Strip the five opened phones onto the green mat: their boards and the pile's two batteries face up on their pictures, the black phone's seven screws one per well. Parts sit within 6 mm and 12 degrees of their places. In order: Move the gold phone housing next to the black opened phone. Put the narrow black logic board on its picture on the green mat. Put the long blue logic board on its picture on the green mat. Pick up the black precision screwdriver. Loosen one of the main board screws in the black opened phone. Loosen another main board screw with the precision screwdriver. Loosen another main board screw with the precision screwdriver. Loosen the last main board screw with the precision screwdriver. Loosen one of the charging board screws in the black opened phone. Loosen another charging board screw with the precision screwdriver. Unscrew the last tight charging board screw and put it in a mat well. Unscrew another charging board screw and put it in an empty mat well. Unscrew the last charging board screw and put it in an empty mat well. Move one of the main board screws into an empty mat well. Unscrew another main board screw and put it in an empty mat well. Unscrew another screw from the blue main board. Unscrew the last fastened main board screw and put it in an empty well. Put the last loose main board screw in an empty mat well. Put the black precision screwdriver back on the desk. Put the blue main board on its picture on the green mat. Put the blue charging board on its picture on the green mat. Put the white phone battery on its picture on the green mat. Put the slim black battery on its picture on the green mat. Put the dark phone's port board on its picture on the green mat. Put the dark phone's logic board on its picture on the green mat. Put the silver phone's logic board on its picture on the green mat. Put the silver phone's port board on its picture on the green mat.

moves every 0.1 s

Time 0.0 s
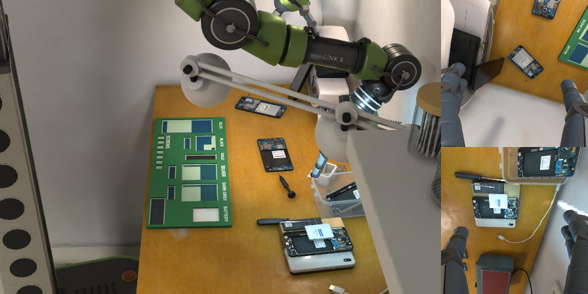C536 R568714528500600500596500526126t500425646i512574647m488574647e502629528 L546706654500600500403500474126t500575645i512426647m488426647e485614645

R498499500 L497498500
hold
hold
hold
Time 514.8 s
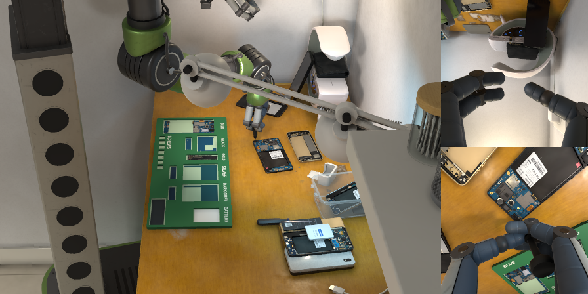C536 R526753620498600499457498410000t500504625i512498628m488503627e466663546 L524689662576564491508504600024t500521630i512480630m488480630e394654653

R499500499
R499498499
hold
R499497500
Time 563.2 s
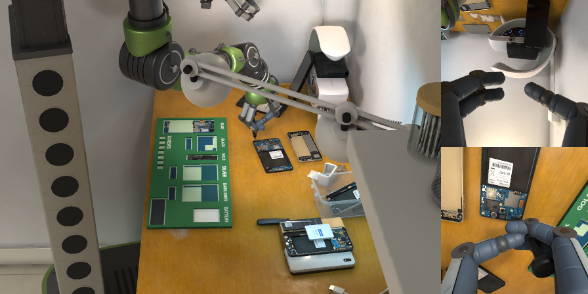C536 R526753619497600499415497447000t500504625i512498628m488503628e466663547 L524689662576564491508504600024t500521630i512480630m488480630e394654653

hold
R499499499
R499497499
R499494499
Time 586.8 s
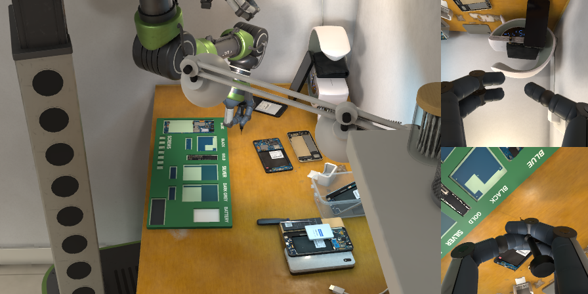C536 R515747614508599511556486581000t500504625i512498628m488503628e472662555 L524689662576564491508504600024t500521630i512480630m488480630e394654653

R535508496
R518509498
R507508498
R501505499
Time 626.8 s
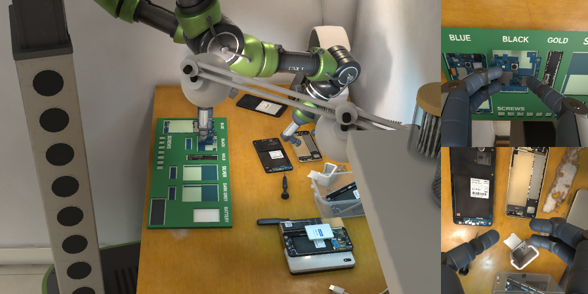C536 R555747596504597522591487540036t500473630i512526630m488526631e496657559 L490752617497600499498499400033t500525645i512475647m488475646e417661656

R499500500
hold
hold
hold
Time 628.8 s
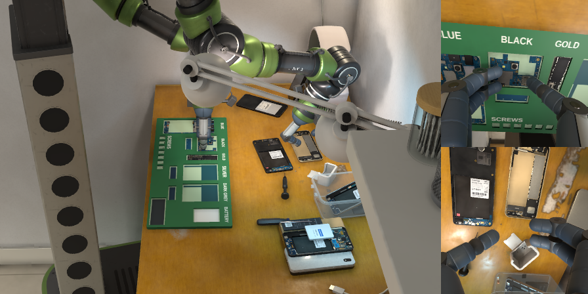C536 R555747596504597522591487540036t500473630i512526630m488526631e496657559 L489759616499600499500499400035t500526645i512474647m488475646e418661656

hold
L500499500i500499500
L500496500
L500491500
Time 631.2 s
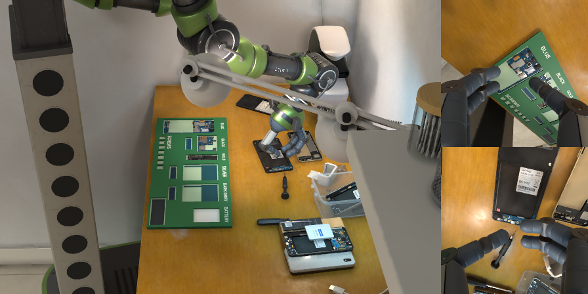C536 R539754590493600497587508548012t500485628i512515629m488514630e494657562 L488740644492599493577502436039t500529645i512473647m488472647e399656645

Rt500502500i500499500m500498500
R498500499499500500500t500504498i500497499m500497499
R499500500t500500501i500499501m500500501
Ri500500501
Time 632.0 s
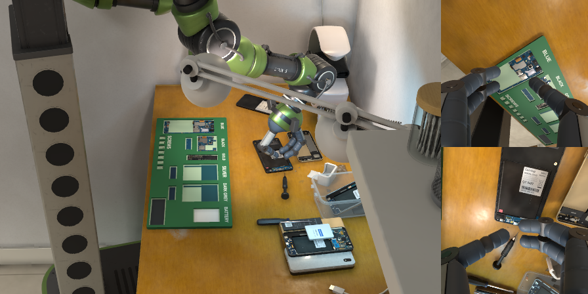C536 R538756590493600496587509548011t500485630i512514631m488513631e494657563 L488739645491599493579503438039t500529645i512473647m488472647e398656644

R500518499
R499518499
R499514500
R499511500
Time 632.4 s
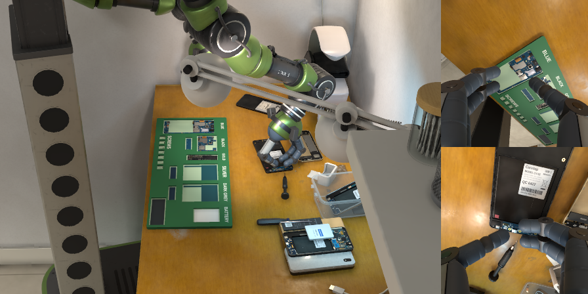C536 R538762590492600496587509548011t500485630i512514631m488513631e499654566 L488739645491599493578503438039t500529645i512473647m488472647e398656644

R499507500
R499506499
hold
hold
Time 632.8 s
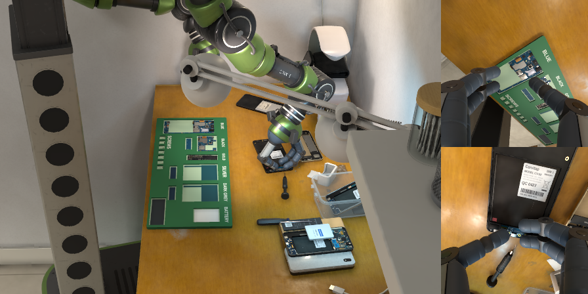C536 R538763590493600496587508548011t500485630i512514631m488513630e502652567 L488739645491599493578503438039t500529645i512473647m488472647e398656644

Rm500501500
hold
hold
hold
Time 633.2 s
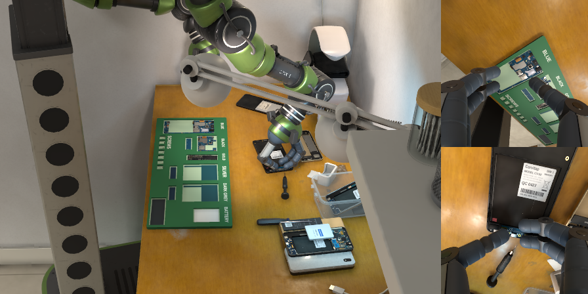C536 R538764590493600496587508548011t500485630i512514631m488513630e502652567 L488739645491599493578503438039t500529645i512473647m488472647e398656644

R499500500m500501501
R499501499
hold
Rm500502501
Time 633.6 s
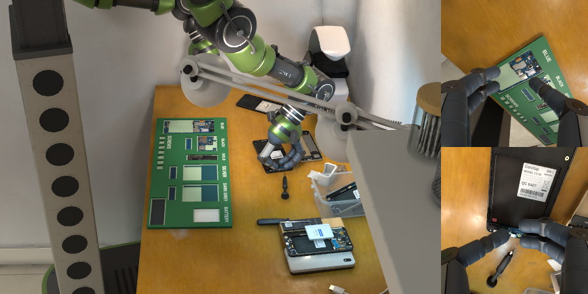C536 R538764590493600496587508548011t500485630i512514631m488513630e502652567 L488739645492599493578503438039t500529645i512473647m488472647e398656644

hold
hold
Rm500502502
Rt500505500i500495500m500496501
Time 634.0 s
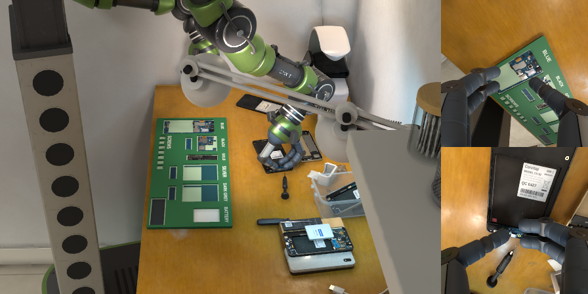C536 R538764590493600496587508548011t500485630i512514631m488513630e502652567 L488739645491599493578503438039t500529645i512473647m488472647e398656644

hold
Rt500505500i500495500m500496501
Rt500505500i500495500m500496501
Rt500505500i500495500m500496501
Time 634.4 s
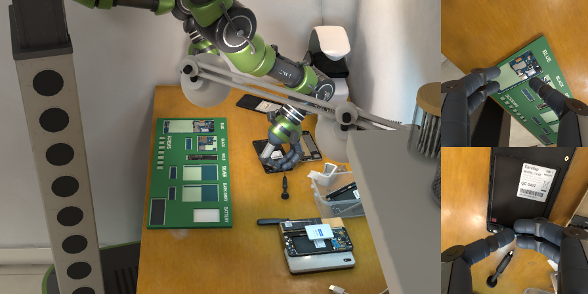C536 R538764590493600496587508548000t500492629i512507631m488508630e502652567 L488739645492599493578503438039t500529645i512473647m488472647e398656644

Rm500498501
Rt500501499i500500499m500499499
Rt500503497i500499498m500498498
hold
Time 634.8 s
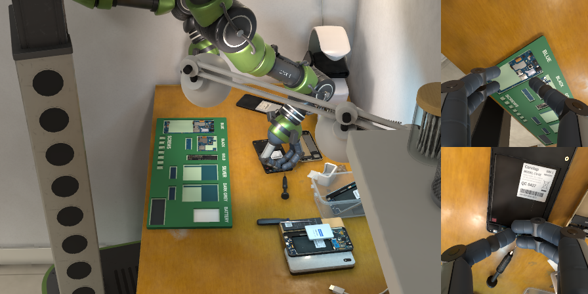C536 R538764590493600496587509548000t500493629i512505629m488509630e502652567 L488739645491599493578503438039t500529645i512473647m488472647e398656644

Rt500504498i500498499m500496499
hold
hold
R499498499
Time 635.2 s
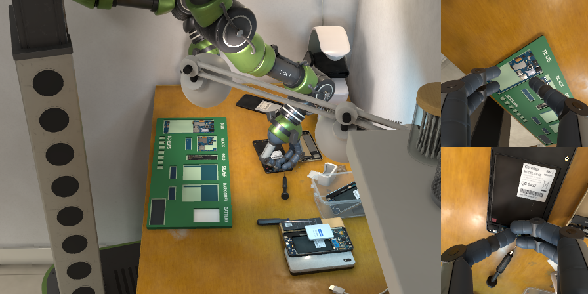C536 R538764590493600496587508548000t500493629i512504629m488509630e502652567 L488739645492599493578503438039t500529645i512473647m488472647e398656644

R499496499
R499493499
R500491500
R500486500
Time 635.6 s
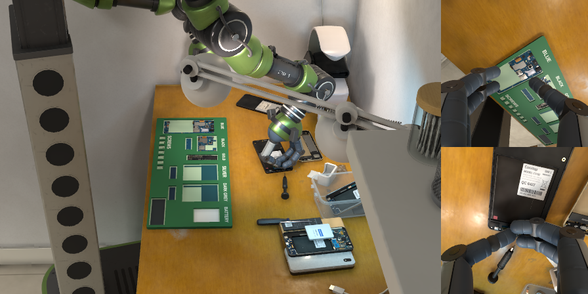C536 R538762590493600496587509548000t500493629i512504629m488509631e500654566 L488739645491599493578503438039t500529645i512473647m488472647e398656644

R499482500
R499485499
R499491500
hold
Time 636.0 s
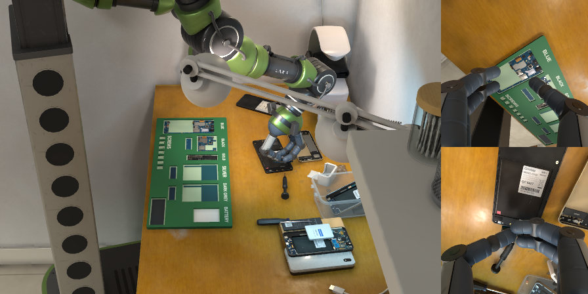C536 R538757590493600496587508548000t500493629i512504629m488509631e496656563 L487739645492599493578503438039t500529645i512473647m488472647e398656644

hold
Rm500495497
hold
R495499501501504500500
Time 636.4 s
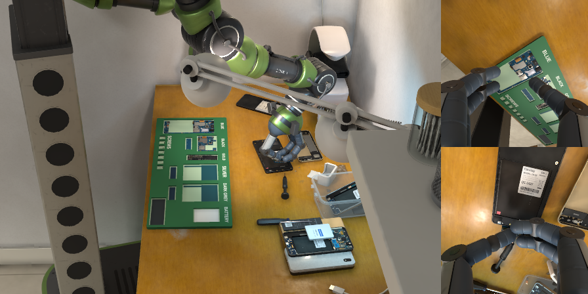C536 R538757590493600496587509548000t500493629i512504629m488509631e496656563 L488739645491599493578503438039t500529645i512473647m488472647e398656644

R487499505500511500500
R476500510500520500500
R466500515500529500500
R460499518501534500500
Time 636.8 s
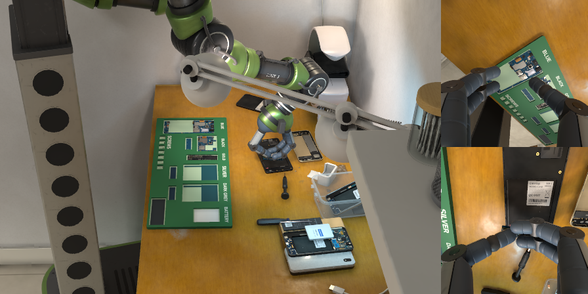C536 R530757594492600498596508525000t500493629i512504629m488509631e490658561 L488739645491599493578503438039t500529645i512473647m488472647e398656644

R457499520501537500500
R457499520501538500500
R457499520500538500500
R457499520501538500500
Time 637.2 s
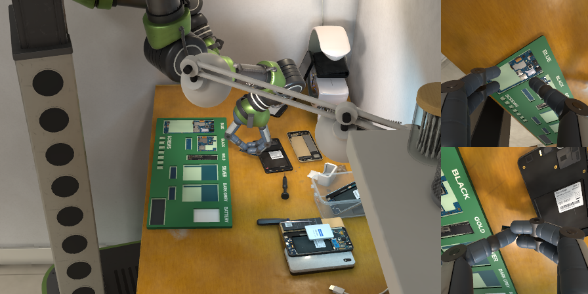C536 R516757601492600501598508482000t500493629i512504629m488509631e477662554 L488739645491599493578503438039t500529645i512473647m488472647e398656644

R457499520501538500500
R456499519501538500500
R456499519501538500500
R456499520501537500500
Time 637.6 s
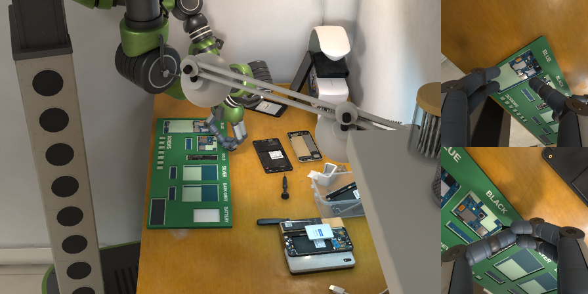C536 R501757608494600504581508441000t500493629i512504629m488509631e464663544 L488739645491599493578503438039t500529645i512473647m488472647e398656644

R457499520501538500500
R457500520501538500500
R457500520501538499500
R461500518502534499500
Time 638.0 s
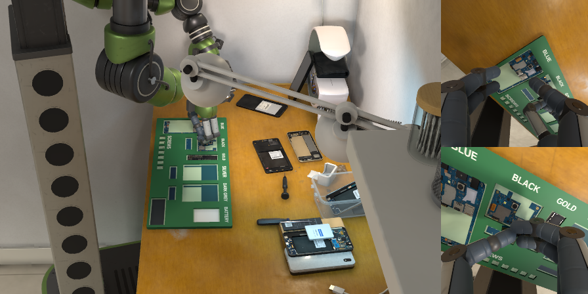C536 R487757615496600506548507412000t500493629i512504629m488509631e457662533 L487739645492599493578503438039t500529645i512473647m488472647e398656644

R469499515502527499500
R480499510502518500500
R489499506501510500500
hold
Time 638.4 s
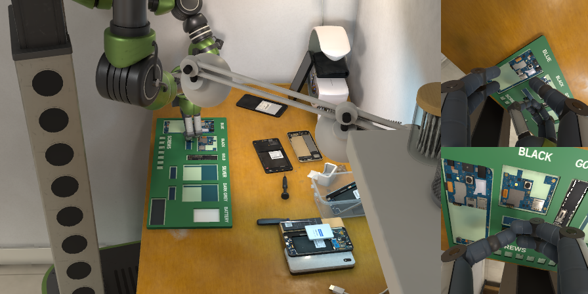C536 R480756618498600508528508404000t500493629i512504629m488509631e457661527 L487739645492599493578503438039t500529645i512473647m488472647e398656644

hold
hold
hold
R500507500
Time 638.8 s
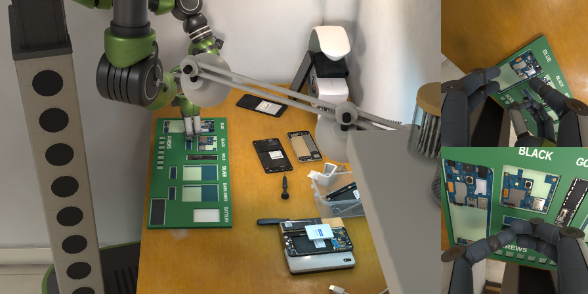C536 R480756618498600508528508404000t500493629i512504629m488509631e457661527 L487739645492599493578503438039t500529645i512473647m488472647e398656644

R500513500t500503499m500494497
R500516500
R500514501 L500500500
R500511500
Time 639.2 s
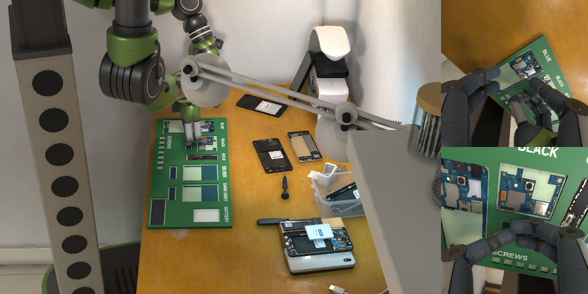C536 R480761618498600508528508404000t500493630i512504629m488508631e458661529 L487739645492599493578503438039t500529645i512473647m488472647e398656644

R500507500
R500504499
hold
hold
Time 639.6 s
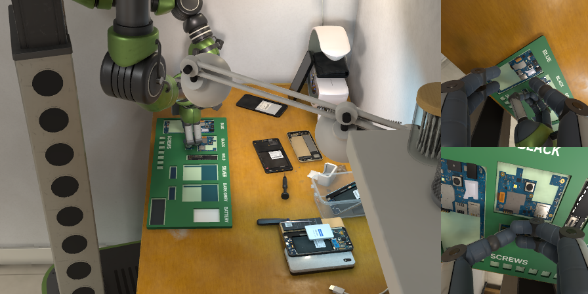C536 R480763618498600508528508404000t500493630i512504629m488508631e459662530 L488739645492599493578503438039t500529645i512473647m488472647e399656644

hold
Rt500502499m500497499
Rt500501500m500499500
Rt500498500i500502500m500502500
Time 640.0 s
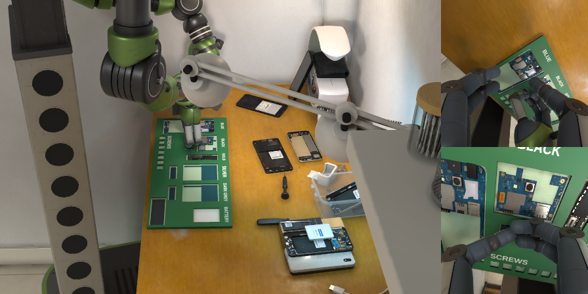C536 R480763618498600508528508404000t500493630i512504629m488508631e459662530 L488739645492599493578503438039t500529645i512473647m488472647e399656644

Rt500497500i500503500m500503500
Rt500494500i500506500m500505500
Rt500493500i500508501m500505500
Rt500495499
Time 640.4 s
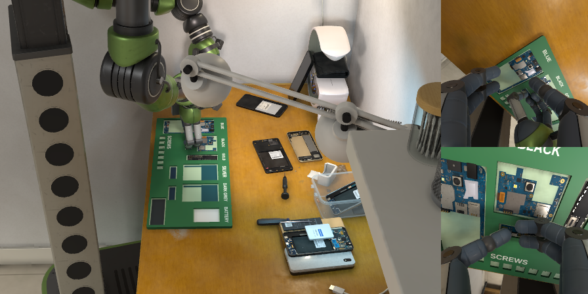C536 R480763618498600508528508404009t500486630i512511630m488513631e459662530 L488739645492599493578503438039t500529645i512473647m488472647e399656644

hold
Ri500502501
hold
R500498500
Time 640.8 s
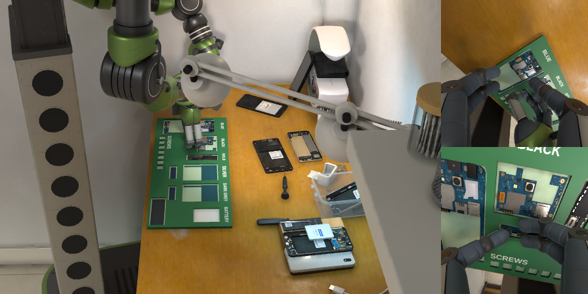C536 R480763618498600508528508404012t500485629i512513631m488514631e459662530 L488739645492599493578503438039t500529645i512473647m488472647e399656644

R500495500
R500488500
R500479500
R499477500
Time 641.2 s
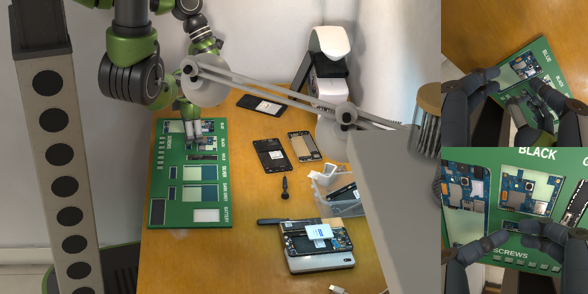C536 R480758618498600508528508404012t500485629i512513631m488514631e458661528 L488739645492599493578503438039t500529645i512473647m488472647e399656644

R499484499
hold
hold
hold
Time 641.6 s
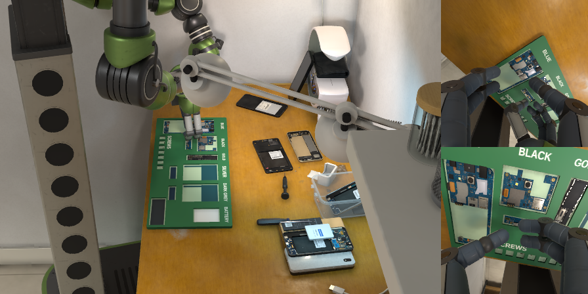C536 R480756618498600508528508404012t500485629i512513631m488514631e457661526 L487739645492599493578503438039t500529645i512473647m488472647e399656644

hold
hold
Lt500502501i500498501m500498501
Lt500513504i500487503m500487503
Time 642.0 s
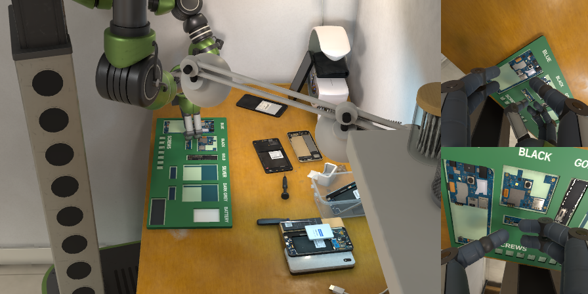C536 R480756618498600508528508404012t500485629i512513631m488514631e457661526 L488739645492599493578503438042t500530646i512471647m488471647e399656644

R500499500 Lt500528504i500473503m500474503
Lt500536500i500461499m500462500
Lt500531497m500466497
Lt500520496i500479496
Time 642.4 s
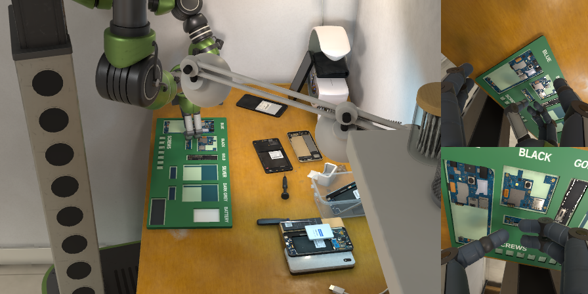C536 R480755618498600508528508404012t500485629i512513631m488514631e457661526 L488739645492599493578503438120t500569647i512433648m488431648e399656644

hold
hold
hold
R500496498500501501500t500501499i500499499m500499499 L507504504500508501500t500492500i500509500m500508500
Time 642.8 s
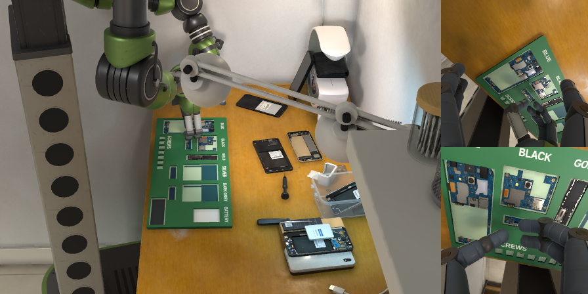C536 R480755618498600508528508404012t500485629i512513631m488514631e457661526 L487740645491599493578503438126t500574646i512427647m488427647e399656644

R500491496499502501500t500503499i500498499m500497499 L516509508501517501500t500488500i500512500m500512500
R501485493499503502500t500501500i500499500m500499500 L528513513501528501500t500489500i500511500m500511500
R501482491498504502500t500502499i500498499m500498499 L537514514501535501500t500490499i500511499m500510499
R502479489498505503500t500502501i500499501m500498501 L545511511502539502500t500490499i500511499m500510499
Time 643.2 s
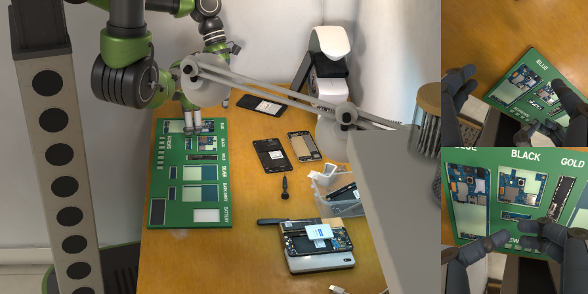C536 R480750616496600507525507403008t500487629i512512630m488512630e456660524 L497744649489599498554504416100t500559646i512443647m488442647e411660645

R502479489498505503500t500501500i500499500m500499500 L548506507502540502500t500489500i500511500m500511500
R502478489498505503500t500503498i500498499m500498499 L543500501503541502500t500488500i500513498m500512500
R501478489498505502500t500500501i500499500m500499500 L535496496503541501500t500488496i500513494m500512496
R500478489498505502500t500500501 L527493493504541501500t500488492i500513489m500512492
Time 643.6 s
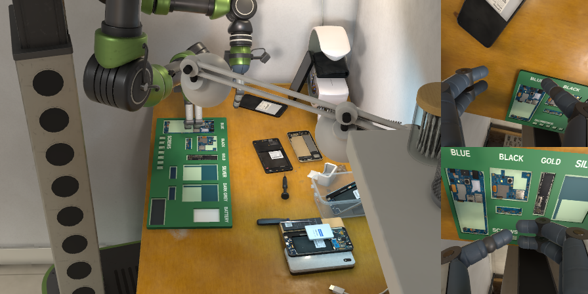C536 R481743612493600505518506402005t500488629i512510630m488510630e453659520 L511744650488599507509508401068t500544643i512460642m488458644e432663651

R500478489498504502500m500500501 L523490491505541501500t500487485i500511487m500513485
R501479489498504503500 L521488489506541501500t500496499i500501501m500502500
R501478489498504503500 L522485487506540500500t500499497i500501497m500500497
R501478489498505503500 L524482484505540499500i500500499m500499499
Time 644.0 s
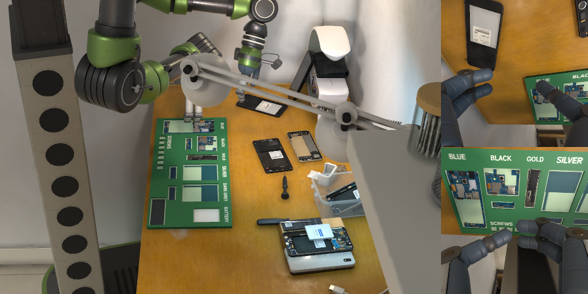C536 R482736608490599503513504401005t500488629i512510630m488511631e450658517 L519740647494598519462515409055t500537636i512466636m488464638e444663651

R501478489498505502500 L526479482505540498500t500496496i500503496m500504496
R501478490499504502500 L527477480505541498500t500497495i500500498m500502496
R501478490499503502500 L527476479505541497500t500498499i500501499m500501499
R501478490499501501500 L526476479505540494500t500499496i500501497m500501496
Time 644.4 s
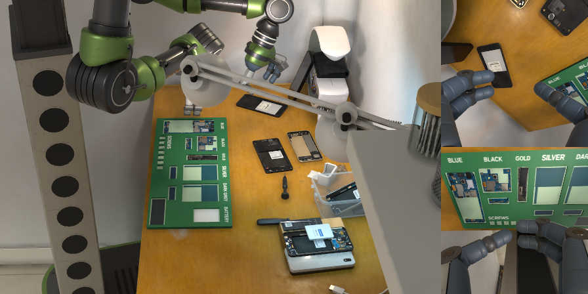C536 R482728605488599502508503400005t500488629i512510630m488511631e446656514 L529733640508597524425522438050t500533632i512467633m488467634e453661649

R501478490499499499500 L526476480504539491500t500499500i500501500m500501500
R500478490499497499500 L525477481503539488500t500500497i500500498m500501497
R500478490499497498500 L525477481503539488500t500499499i500501499m500501499
R501478490499497498500 L525477481503539489500t500501500i500499500m500499500
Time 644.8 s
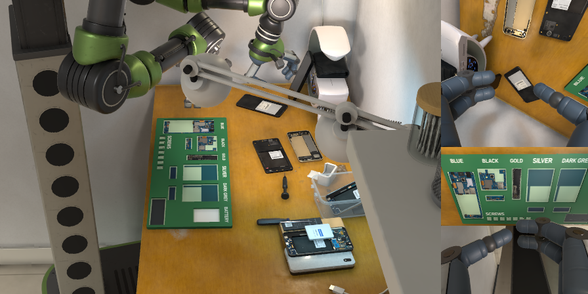C536 R483721601489599501511502401005t500488629i512510630m488511631e443655513 L538725633531593519409534478047t500532630i512468631m488468631e454661647

R501478490499497498500 L526477481504540491500t500501499i500500499m500500499
R501478490499497499500 L525478482504540494500t500500499m500500499
R501478490499497499500 L524479484504541496500
R501478490499497499500 L521481485504541499500
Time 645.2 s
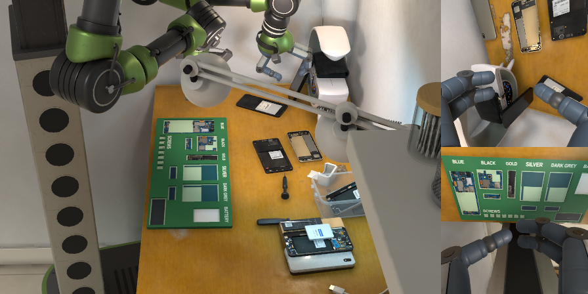C536 R484713598491600500515501401005t500488629i512510630m488511631e440653511 L547718627543590505412541524048t500533629i512468630m488468631e456660645

R501478490500497498500 L519482486503541500500
R501478491 L520479484503541501500
R501478491499498498500 L523476482502541502500
R501478491499497499500 L528469477503541503500
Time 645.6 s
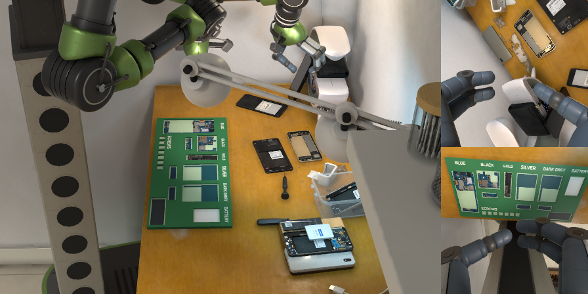C536 R484706594493600499517501402005t500488629i512510630m488511631e437652511 L555711621540591488433538563047t500533629i512468630m488468631e461659643

R501478490499497499500 L531465473505540504500
R502478490500497499500 L531463471506540504500
R501479490499497498500 L527465472506539504500
R500482492 L520472478505533503500
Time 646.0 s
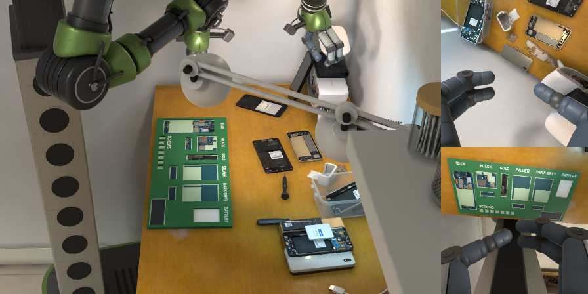C536 R485699591494600499521500402005t500488629i512510630m488511631e434651511 L565699611527594478467531589047t500533629i512468630m488468631e474653637

R499486495 L513479484504526501500
R499491497 L506488491503515500500
hold
L500498500
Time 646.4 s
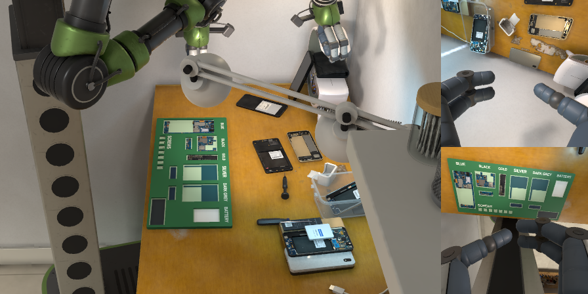C536 R485696589495600498522499402005t500488629i512510630m488511631e433651511 L568695608522595477484527595048t500533629i512468630m488468631e479650634

hold
hold
R499500501
hold
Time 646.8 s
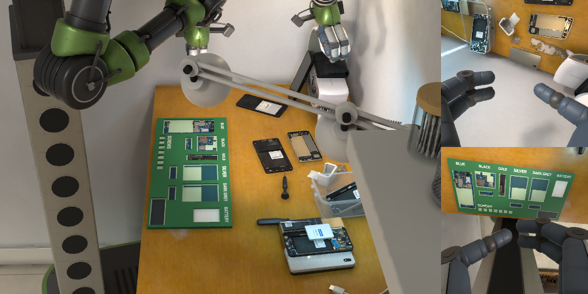C536 R485696590495600498522499402005t500488629i512510630m488511631e433651511 L568695608522595477484527595048t500533629i512468630m488468631e479650634

R499500502
hold
hold
hold
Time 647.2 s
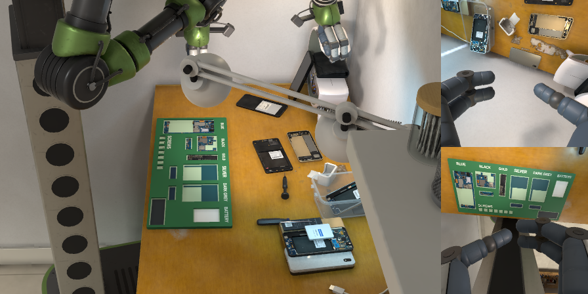C536 R485696590495600498522499402005t500488629i512510630m488511631e434651511 L568695608522595476483527595048t500533629i512468630m488468631e479650634

hold
B497498495
B488491482
B474482464
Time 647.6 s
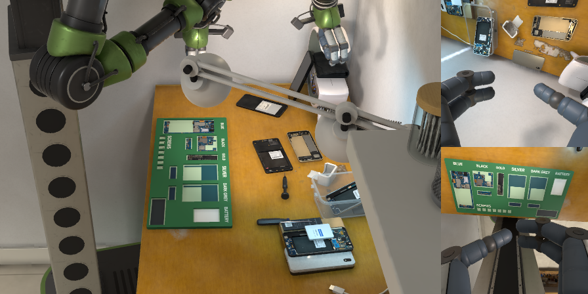C536 R484696587494600497518499402005t500488629i512510630m488511631e431651510 L567696602521595475486528595047t500533629i512468630m488468631e478650632

R496499497 B462474448
B455469438
B453468435
L498499499 B457471441
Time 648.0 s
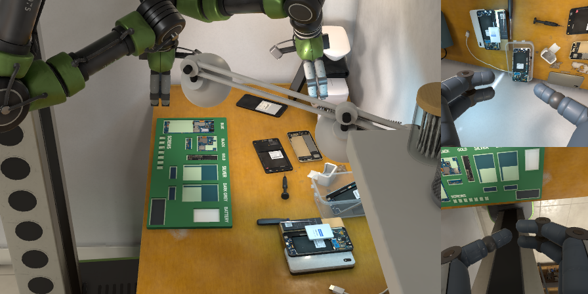C536 R465696558495600500501500400005t500488629i512510630m488511631e403651494 L550695559517595473504527596047t500533629i512468630m488468631e470651608

B467478453
B480486471
hold
hold
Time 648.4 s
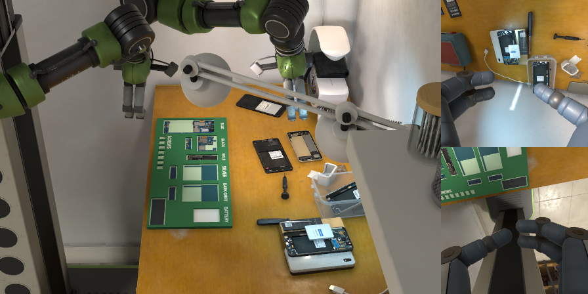C536 R457696551495600500494499400005t500488629i512510630m488511631e387652489 L541695545515595471510527596048t500533629i512468630m488468631e464651595

hold
hold
hold
R494499497
